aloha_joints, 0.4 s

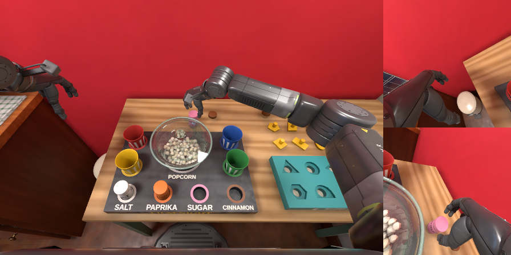R joints 73 24 -81 87 57 -58 29, 544 -8 984, -1 0 -100, 80 60 -1, 53, tips 15 13 124, 24 81 125, 6 80 125, -10 41 66, -21 39 59. L joints 32 58 -6 114 51 -96 31, 452 401 1108, 0 0 -100, -99 -17 0, 86, tips 15 3 125, 24 -98 125, 6 -97 125, -10 -40 66, -21 -39 59. Torso joints 387. Base. Head 0 52. Camera 68 3 1472, 62 0 -79, 0 -100 0
[0.560, 1.008, -0.102, 1.984, 0.890, -1.675, 0.532, 0.89, 0.015, 0.003, 0.125, 0.024, -0.098, 0.125, 0.006, -0.097, 0.125, -0.010, -0.040, 0.066, -0.021, -0.039, 0.059, 1.271, 0.421, -1.408, 1.510, 1.003, -1.011, 0.505, 0.55, 0.015, 0.013, 0.124, 0.024, 0.081, 0.125, 0.006, 0.080, 0.125, -0.010, 0.041, 0.066, -0.021, 0.039, 0.059, 0.387, 0.000, 0.000, 0.000, 0.000, 0.901]

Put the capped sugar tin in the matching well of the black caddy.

[0.559, 1.008, -0.102, 1.985, 0.890, -1.675, 0.533, 0.89, 0.014, 0.003, 0.124, 0.024, -0.097, 0.125, 0.006, -0.097, 0.125, -0.010, -0.040, 0.066, -0.021, -0.039, 0.059, 1.239, 0.414, -1.417, 1.490, 0.974, -0.980, 0.503, 0.55, 0.015, 0.012, 0.124, 0.024, 0.081, 0.125, 0.006, 0.080, 0.125, -0.010, 0.041, 0.065, -0.021, 0.039, 0.060, 0.387, 0.000, 0.000, 0.000, 0.000, 0.900]
